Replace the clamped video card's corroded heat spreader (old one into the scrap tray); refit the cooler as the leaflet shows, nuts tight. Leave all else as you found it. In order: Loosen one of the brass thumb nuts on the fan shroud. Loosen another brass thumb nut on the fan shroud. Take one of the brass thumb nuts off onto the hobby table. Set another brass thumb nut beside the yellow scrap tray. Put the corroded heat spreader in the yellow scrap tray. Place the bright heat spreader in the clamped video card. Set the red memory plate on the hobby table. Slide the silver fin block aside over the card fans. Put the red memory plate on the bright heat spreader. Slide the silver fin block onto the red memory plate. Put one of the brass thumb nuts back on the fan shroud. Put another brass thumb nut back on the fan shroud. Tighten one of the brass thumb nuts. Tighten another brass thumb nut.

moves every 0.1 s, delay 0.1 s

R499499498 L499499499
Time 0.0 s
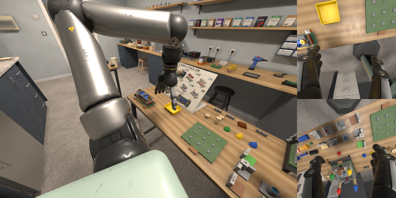C536 R616564277500600501463499593126t500425645i523574647m500574647r477574647e576490209 L522573355499600500537500407126t500576645i523426647m500426647r477426647e449493337 E568536

R499498499 L499497499
R499494499e500496502 L499493498e502494501
R499488498e501489501 L500488498e502488501
R500483498e501484501 L500483498e502483502
R500479498e500481502 L499479499e502480501
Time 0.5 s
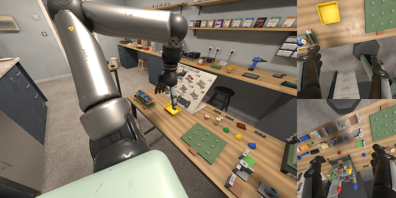C536 R616563277500600501463499593126t500425645i523574647m500574647r477574647e576490208 L522573355499600500537500407126t500576645i523426647m500426647r477426647e450492337 E568536

R499474499e498479504 L499474499e502477499
R499473499e497478504 L499473499e502476498
R499475499e498479503 L499475498e502477499
R499478498e499480502 L500477498e502479501
R499479498e500480502 L500478499e502480501
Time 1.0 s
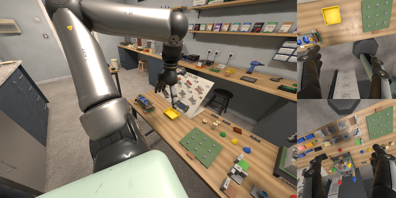C536 R616562277500600500463500593126t500425645i523574647m500574647r477574647e575490209 L522571355499600500537500407126t500576645i523426647m500426647r477426647e450492336 E568536

R500480498e501481501 L499480499e502480502
R500479499e501481502 L499480499e501480501
R499478499e500480502 L499478498e502479501
R498478498e499480502 L499478498e502479500
R499480498e500481501 L500479498e502480501
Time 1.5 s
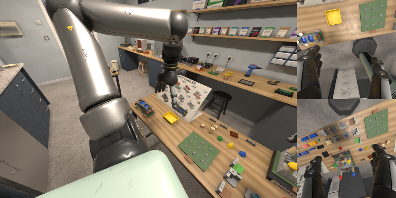C536 R615562277500600500463500593126t500425645i523574647m500574647r477574647e574490209 L522571355499600499537500407126t500576645i523426647m500426647r477426647e449492336 E568536

R500480498e501481502 L500479499e502480501
R500480498e501481502 L499479499e502479501
R499478499e500480502 L499478499e501479501
R499478499e500480502 L499478498e501479501
R499478498e500480502 L499478498e502479501
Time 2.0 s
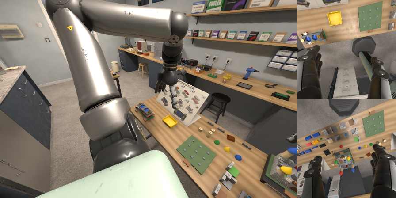C536 R616562277500600501463499593126t500425645i523574647m500574647r477574647e575491209 L522571355499600499537500407126t500576645i523426647m500426647r477426647e449493336 E568536

R499478498e500480502 L499478498e502479501
R499479498e500480502 L500479498e502479501
R499482498e502481501 L500482498e502481503
R499488498e504485500 L499487499e502485504
R499493499e503492501 L499493499e501491503
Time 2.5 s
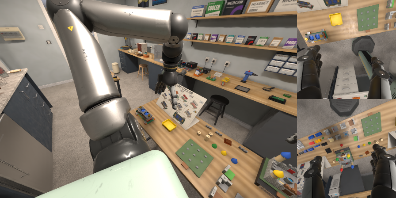C536 R616563277500600501463499593126t500425645i523574647m500574647r477574647e575491209 L522572355499600499537500407126t500576645i523426647m500426647r477426647e449493336 E568536

Re500499502 Le501497501
hold
hold
hold
hold
B500502502
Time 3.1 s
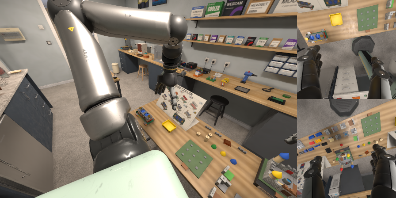C536 R615563277500600501463499593126t500425645i523574647m500574647r477574647e576490208 L522573355499600499537500407126t500576645i523426647m500426647r477426647e449493337 E568536

B502507507
B504515514
B506523521
B507531528
B509538535
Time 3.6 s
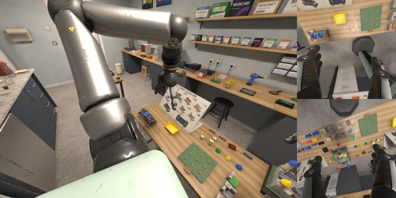C536 R615564277500600501463499593126t500425645i523574647m500574647r477574647e575491210 L522573356499600500537500407126t500576645i523426647m500426647r477426647e449493339 E568536

B510544540
B510549545
B511554549
B512557552
B512560555
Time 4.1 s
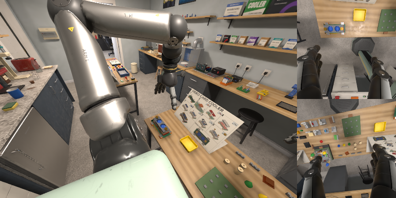C536 R615564277500600501463499593126t500425645i523574647m500574647r477574647e575490209 L522573355499600500537500407126t500576645i523426647m500426647r477426647e449493337 E568536

L499499499 B512562557
B512562557
R498499499 B512560556
B512558554
B512557552
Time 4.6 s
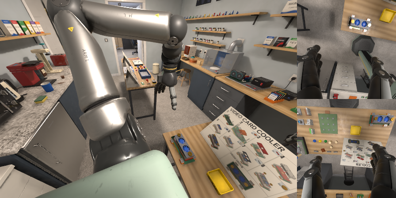C536 R615564277500600500463500593126t500425645i523574647m500574647r477574647e575490212 L522573355499600499537499407126t500576645i523426647m500426647r477426647e446493338 E568536

B511552547
B510547543
B509540537
B508533531
B506527526
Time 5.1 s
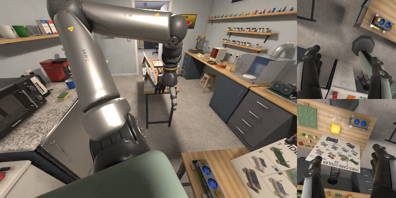C536 R615564276500600500463500593126t500425645i523574647m500574647r477574647e576490207 L522573354499600499537499407126t500576645i523426647m500426647r477426647e449492335 E568536

B505520519
B503511510
hold
hold
hold
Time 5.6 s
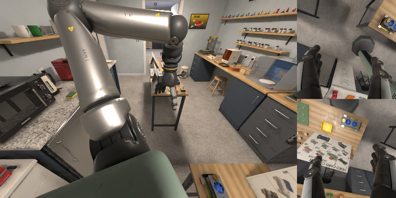C536 R616563276500600500463500593126t500425645i523574647m500574647r477574647e576490207 L522573354499600499537500407126t500576645i523426647m500426647r477426647e450492335 E568536

hold
hold
hold
hold
hold
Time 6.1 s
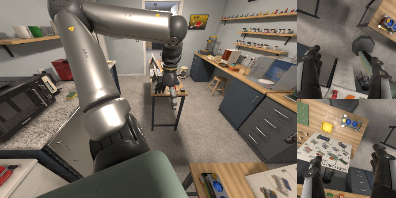C536 R615563277500600500463500593126t500425645i523574647m500574647r477574647e575490209 L522573355499600499537500407126t500576645i523426647m500426647r477426647e449493337 E568536

hold
E497500
E481502
E454506
E422510
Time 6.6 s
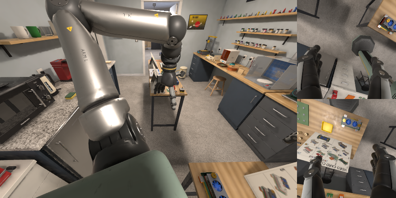C536 R614563281500600501459499591126t500425645i523574647m500574647r477574647e576490212 L517573356499600500541500409126t500576645i523426647m500426647r477426647e445492335 E566536

E391514
E367517
L500499498 E352519
E345519
E349519
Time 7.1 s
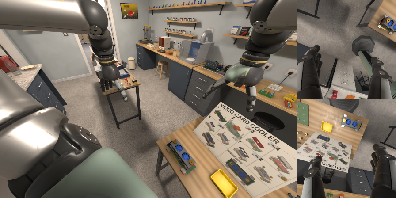C541 R561562339500600500413499549126t500425645i523574647m500574647r477574647e572489261 L439571342500600499587500451126t500576645i523426647m500426647r477426647e393491282 E529541

E365517
E388514
E419510
E453506
hold
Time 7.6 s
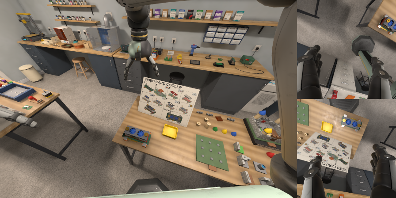C545 R487560355500600500400500490126t500425645i523574647m500574647r477574647e541487298 L386570287500600499600500510126t500576645i523426647m500426647r477426647e383489212 E494545

hold
hold
hold
hold
hold
R501501498t500502500i500498500m500498500r500498500 L503500495501499498500t500498500i500502500m500502500r500502500
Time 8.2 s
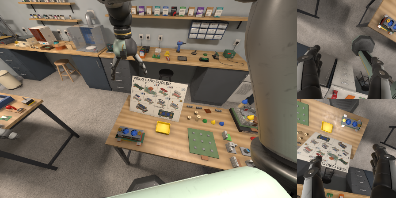C546 R478560354500600500402500483126t500425645i523574647m500574647r477574647e536487301 L382570278500600499598500517126t500576645i523426647m500426647r477426647e385489204 E490546

R502502497500501500500t500505500i500495500m500495500r500495500 L506501492503498495500t500494500i500506500m500506500r500506500
R502504495500503500500t500508500i500492500m500492500r500492500 L509506489504496491500t500491500i500509500m500509500r500509500e494515481
R502507494500504500500t500510500i500490500m500490500r500490500 L512512488505495487500t500490500i500510500m500510500r500510500e494517478
R503511493500505500500t500510500i500489500m500489500r500489500 L517518491504495482500t500490500i500510500m500510500r500510500e486526481
R504513492501507501500t500508500i500489500m500489500r500489500 L521522495502495479500t500492500i500510500m500510500r500510500
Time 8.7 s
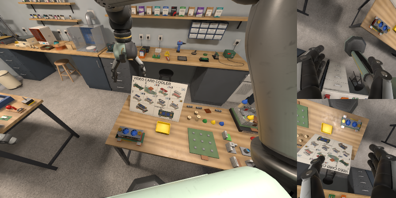C546 R478564352500600500401500488109t500435646i523562647m500562647r477562647e539488303 L388575274521598507595478524109t500564645i523438647m500438647r477438647e380499193 E490546

R504515492501508501500t500507499i500489499m500489499r500489499 L524524500499496479500t500493500i500511500m500511500r500511500
R504516491500507500500t500506499i500489499m500489499r500489499 L525523504497497481500t500494500i500511500m500511500r500511500
R505517491500507500500t500506500i500489500m500489500r500489500 L525525507496498482500t500494500i500511500m500511500r500511500
R504517490500508500500t500507499i500489500m500489500r500489500 L526525509495499482500t500493500i500511500m500511500r500511500
R504517490500508500500t500509499i500489500m500489500r500489500 L527524511495500483500t500492499i500511500m500511500r500511500
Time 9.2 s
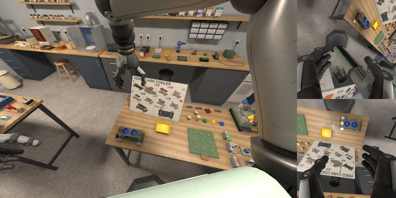C546 R479572348499600501400499501086t500443645i523547646m500547646r477547646e545491308 L400587276552586504581450530086t500556646i523452647m500452647r477452647e370513195 E490546

R504517490500507500500t500510500i500488500m500488500r500488500 L527524513496501484500t500491499i500512500m500512500r500512500
R504518490500507501500t500510500i500495500m500495500r500495500 L529524514497501484500t500490500i500505500m500505500r500505500
R504519490500508501500t500510500i500495500m500495500r500495500 L530522515498501485500t500490500i500505500m500505500r500505500
R504519490500508501500t500510500 L530521514499501486500t500490500
R504519490500508500500t500510500 L529520514499500487500t500490500
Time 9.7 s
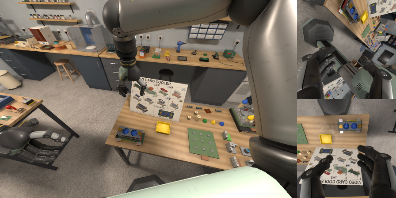C546 R481583343499600501402499518060t500457645i523535646m500535646r477535646e551497314 L417601285576564497562428533061t500543645i523464647m500464647r477464647e358535210 E490546

R504519490500507500500t500509499i500494499m500494499r500494499e503508507 L527519514499500489500t500497499i500503499m500503499r500503499
R504520490500507500500t500501500i500499500m500499500r500499500 L525518514499500491500t500487498i500509499m500509499r500509499
R504519491500508501500t500501500 L523516513499500493500t500498500i500501500m500501500r500501500
R504519491500508501500t500501501 L521514513499500495500t500495500i500501500m500501500r500501500
R504520490500507500500t500501500 L521514513499500497500t500502500i500496500m500496500r500496500
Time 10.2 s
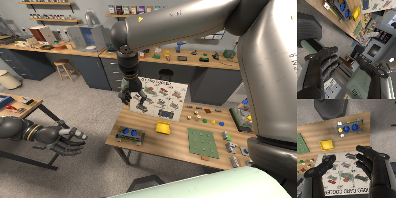C546 R482595338499600501405498532052t500463645i523533646m500533646r477533646e554503318 L430611293586551495549420534048t500534645i523469646m500469646r477469646e356557221 E490546

R503520491500507500500i500501500m500501500r500501500 L519513512500501499500t500501500
R503519491501507501500 L517512512500502500500i500498500m500498500r500498500e504529524
R504520491501507501500 L517511512500503501500
R504519491500507500500 L517510512501505503500
R504519491500506500500e498509505 L518509512502507505500e509521534
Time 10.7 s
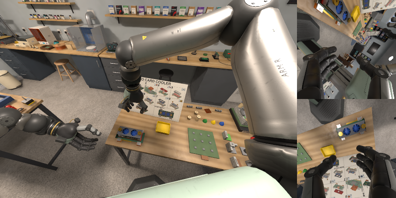C546 R483605334499600502410498544052t500464645i523534646m500534646r477534646e554509322 L439617300585551490551420532051t500535645i523466646m500466646r477466646e358573233 E490546

R503520492500506501500 L518509514502508507500e510514538
R503519492500506501500 L517508514503509508500e510506539
R504518492500506500500 L516508513504510510500e511501541
R504518492500506500500 L515508513505511512500e513498542
R503518492500506501500 L514508514507512513500e514493542
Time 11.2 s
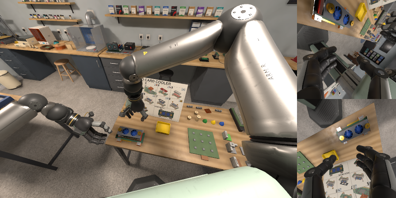C546 R484616330498600502416498554052t500464645i523534646m500534646r477534646e554515325 L447623307573565480568429516051t500535645i523466646m500466646r477466646e364576254 E490546

R503518493500506501500 L512508515508512513500e514485542
R503517493500505500500 L511507514508513514500e515480540
R502516493500504500500 L510507513508512514500e516478538
R502516494501504500500 L509508513509513514500e517475536
R503515495501504501500 L508508513510513514500e518474533
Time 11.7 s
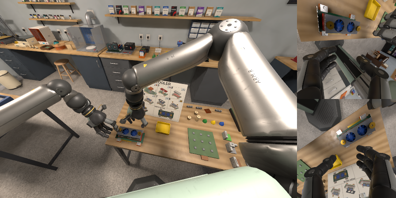C546 R485626326498600502422497562052t500464645i523534646m500534646r477534646e552521327 L451628315549584476584448487051t500535645i523466646m500466646r477466646e372565275 E490546

R503513494500504501500 L506507512510513514500e519474530
R503513494500504500500 L505507511510513514500e520472528
R502513495500503500500 L503507510509513514500e521471527
R501512496500503501500 L502507509508514514500e524471526
R502511496500503501500 L501506509508514513500e524471522
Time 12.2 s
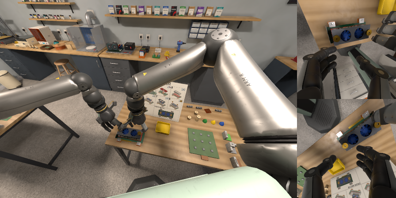C546 R485634324498600502426497567052t500464645i523534646m500534646r477534646e552526329 L452633322519597483587475458051t500535645i523466646m500466646r477466646e383550289 E490546

R502510497 L501506509509513512500e523471518
R502510497500501500500 L501508509509513511500e524472516
R501508498 L502509509509513509500e524475514
R501507498500501500500 L503509509509512506500e519481510
R500504499 L503508508508510503500e512491506
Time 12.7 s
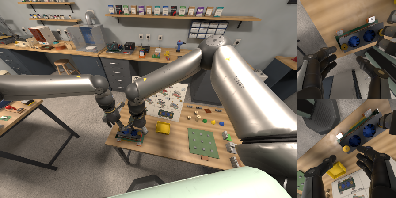C546 R486639323498600502428497569052t500464645i523534646m500534646r477534646e551529329 L451637327500600495578497437051t500535645i523466646m500466646r477466646e393538296 E490546

R500502499 L503505504505506501500e505500503
R500501498 L503503502503504501500
hold
hold
hold
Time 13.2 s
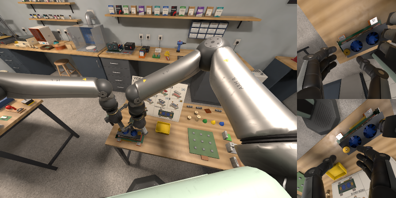C546 R486640323498600502428497569052t500464645i523534646m500534646r477534646e550530330 L452640330497600502572503430051t500535645i523466646m500466646r477466646e396535298 E490546

hold
hold
R501499499 L501499498
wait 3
R501505499501501500500t500503500i500497500m500497500r500497500 L500506498t500497500i500503500m500503500r500503500
R500512498t500507500i500493500m500493500r500493500 L499513497501501501500t500494500i500507500m500507500r500507500
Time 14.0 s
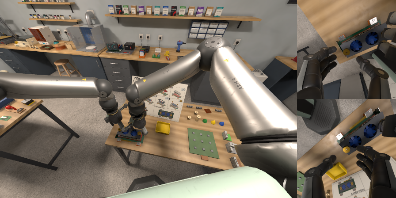C546 R486641323498600503428497570052t500464645i523534646m500534646r477534646e550531330 L452641329497600502572503430051t500535645i523467646m500467646r477467646e396536298 E490546

R500516498t500510500i500490500m500490500r500490500 L498517497t500490500i500510500m500510500r500510500
R500516499500500501500t500505499i500498500m500498500r500498500 L499516497500501501500t500491498i500504499m500504499r500504499
R500515499t500517495i500492498m500492498r500492498 L500515498t500500501i500500501m500500501r500500501
R501512499t500501500i500499500m500499500r500499500 L501513498t500500501i500501500m500501500r500501500
R501508499t500502500 L501509499t500498500i500501500m500501500r500501500
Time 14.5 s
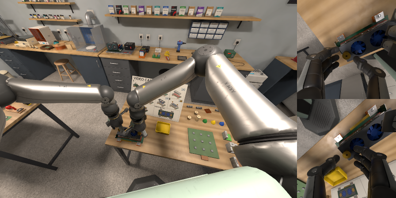C546 R485649323497600503429496570029t500478643i523524645m500524645r477524645e549537331 L452649329496600502571504429038t500528645i523473647m500473647r477473647e397541299 E490546

R501505499t500512497i500493499m500493499r500493499 L500505499t500482495i500509498m500509498r500509498
Rt500498502i500500501m500500501r500500501 Lt500499500i500501500m500501500r500501500
Rt500503500i500498500m500498500r500498500 L501500499t500497500i500501500m500501500r500501500
Rt500493502i500502501m500502501r500502501 L501499499t500506502i500499501m500499501r500499501
hold
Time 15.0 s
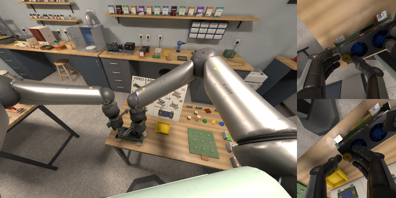C546 R486651323497600503429496570026t500479644i523522646m500523646r477522646e549538331 L452651329496600502571504429028t500522644i523477646m500477646r477477646e397542300 E490546

Rt500499501i500499500m500499500r500499500 Lt500500501
Rt500503501i500495500m500495500r500495500 Lt500496500i500504500m500504500r500504500
R500499500 Li500505500m500505500r500505500
R500499500500499500500t500505500i500495500m500495500r500495500 L501499499500499500500t500495500
Rt500502500i500500499m500499500r500500499 Lt500496500i500505500m500505500r500505500
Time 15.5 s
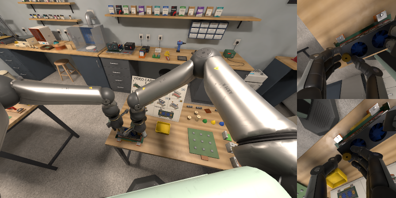C546 R485651323497600503428496570023t500479645i523518646m500519647r477518646e549538331 L452651329496600502571504430023t500521645i523480646m500480647r477480646e397542299 E490546

R501500499500498500500t500507497i500498499m500497499r500498499 L501499499500497500500t500497500i500501500m500501500r500501500
R501500499500495500500t500514494i500494498m500493497r500494498 L501499499500495500500t500491496i500504498m500505498r500504498
R501499499500487500500t500519491i500491497m500490496r500491497e498495499 L501500499500488500500t500484493i500507497m500509497r500507497
R500499499501479500500m500489496 L500500500500479500500t500484492m500510496
R500499500501466501500t500516493i500494498m500486495r500494498 L500499500500466500500t500485494
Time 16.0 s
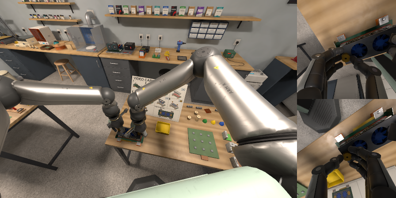C546 R486651323497600502416496555018t500485643i523511643m500520646r477511643e548536331 L452651329496600502583504444018t500516643i523487644m500480647r477487644e397544300 E490546

R499499501500454501500t500514495e496488497 L500499500500454500500t500487494m500511496
R499499501500446500500t500513495i500498500r500498500 L499499501500445500500t500486495i500503500m500514496r500503500
R498498500500442500500t500512496i500500501m500485496r500500501 L498499500500442501500t500487495i500502500r500502500
R498499499500440500500t500511496e489485495 L498499500500441501500t500488495e501503501
R499499499500441500500t500510496i500502501m500486496r500502501 L498499499500441500500t500488495m500513496e501497500
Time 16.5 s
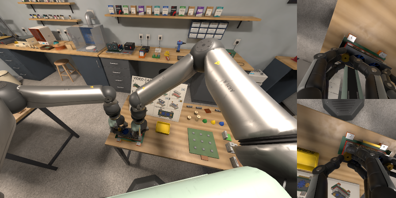C546 R485651323496600499409496459018t500485644i523508644m500520647r477508644e544529328 L452651329495600498591505540018t500515644i523491644m500480647r477491644e397548300 E490546

R499499498500441500500t500507497i500502501m500490497r500502501e485485493 L498499498500442500500t500490497i500499501m500510498r500499501
R499499498500440500500t500505498i500503501m500491497r500503501 L498499498500440501500t500492497i500498501r500498501e499500500
R499499498500441500500t500504499i500504501m500492498r500504501 L499500498500441501500t500493498i500497501m500510497r500497501e498501500
R499499498500440500500t500503499 L499500498500440500500t500495498i500497501m500508497r500497501e497500498
R500499498500442500500m500491498e491500497 L499499497500442500500t500497499i500497501m500507498r500497501e496500498
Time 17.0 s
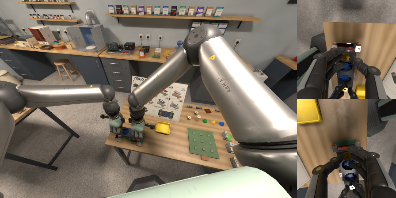C546 R485651323498600496485496401019t500483644i523512645m500520647r477512645e538522325 L452651329498600496516504599018t500516644i523489645m500480647r477489645e397548299 E490546

R500500498500442500500t500505499e501510504 L500499497500442500500t500497499i500497501m500506498r500497501
R501500498500442500500t500507498e502511505 L500500498500442500500m500506498
R501500498500441500500i500499500m500492497r500499500e500508503 L500500498500441500500t500495498i500499500r500499500
R501500498500441500500t500508497e499506502 L500500498500441500500t500494498m500507498
R501500498500441500500 L501500498500441500500i500501500r500501500e496505497
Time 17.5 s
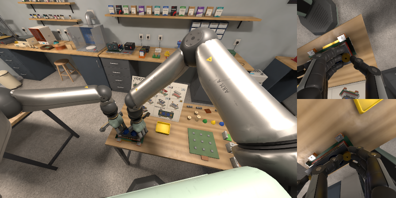C546 R485651323502600497587497451019t500483645i523513645m500519647r477513645e536524325 L452651329502600498413503550019t500517644i523486645m500481647r477486645e392553296 E490546

R501500499501440500500t500507498e493498497 L501499498500440500500t500493498m500508498e498499499
R501499499501440500500t500506498 L501499498500440500500
R502499499500441500500i500501500r500501500e494494496 L501500498500441500500t500493498i500501500r500501500e497508499
R502500499500444500500t500505499e497497498 L502500499500444500500t500494498
R502500499500464500500 L501500499500464500500t500495499m500507498
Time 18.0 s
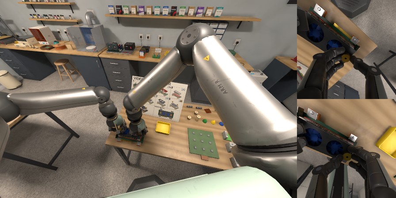C546 R485651323503600501588497548019t500483644i523512645m500519647r477512645e533522323 L452651329502600501412503453019t500517644i523487645m500480647r477487645e390554295 E490546

R502499500500486500500 L501500499500486500500t500496499i500499500r500499500
Lt500497499m500506498
R501500500 L501500500t500498499
Rt500504498m500494498 L501500500500501500500m500505499
R501500500500504500500t500502499m500498499e508508506 L501500500500505500500t500499500m500502500e503494502
R501500500500510500500t500499500m500501500e511515509 L501500500500510500500t500499500m500499500e504487503
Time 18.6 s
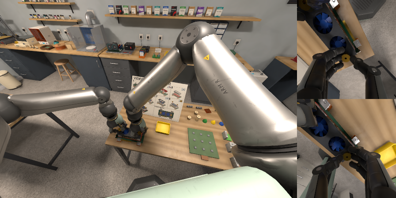C546 R485651323503600502575497566019t500482645i523513645m500519647r477513645e533522324 L452651329502600502424503435020t500518645i523486646m500480647r477486646e390554295 E490546

R501500500500521500500i500501500r500501500 L501499500500521500500t500501500
R501500501500532500500t500499500i500502500m500501500r500502500 L501499500500532500500i500499500m500499500r500499500
R501500501501544500500t500499500m500501500 L501499501500544500500t500501500i500498500m500499500r500498500e506490504
R501499500501553500500t500498500i500503500m500503500r500503500 L502499501500553500500t500502500i500497500m500497500r500497500
R501499500500557500500t500495500i500506501m500504500r500506501 L502499500500557500500t500506500i500493501m500495500r500493501
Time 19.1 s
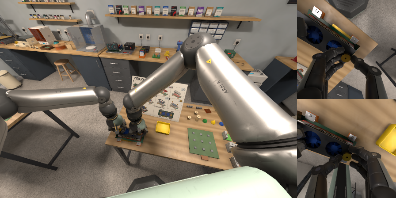C546 R485651323503600500597497524023t500480645i523514645m500521647r477514645e538528327 L452651329503600500403503477023t500519645i523485646m500478647r477485646e392550296 E490546

R501500500500558500500i500507501r500507501 L502499499500558500500t500505500m500497500
R501500499500557500500i500506501m500501500r500506501 L501499499500558500500i500494501m500500499r500494501
R501500499500558500500i500504501m500499500r500504501e513516505 L501499499500558500500
R501499499500557500500 L501499500500557500500m500502500
R501499499501558500500 L501499500501558500500m500501500
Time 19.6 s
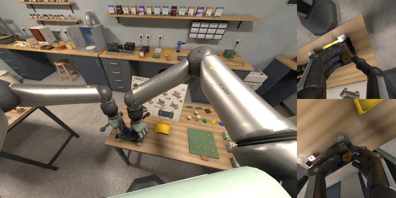C546 R485651324501600496559496419031t500475645i523522646m500524647r477522646e547539331 L452651329501600496442504581030t500524645i523478647m500476646r477478647e397543299 E490546

R502499499500558500500 L501499499500558500500
R502500499500557500500e513516503 L502499498500557500500
R501500499500558500500e507509501 L502499499500558500500
R501499498500558500500 L501499499500558500500
R501498498500557500500 L500499498500557500500e511485503
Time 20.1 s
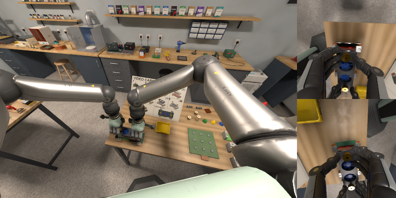C546 R485651324498600497465496406030t500475645i523522646m500523647r477522646e552544332 L452651329497600496535505593030t500524645i523477647m500477647r477477647e401538301 E490546

R501500498500557500500 L501499498500557499500
R501500498500558500500e505513501 L501499499500558500500e507492502
R501500498500558500500 L501499498500558500500e498503500
R500499499500558500500 L500499498500558500500
R499499498500556500500e498503500 L499500498500556500500e497501499
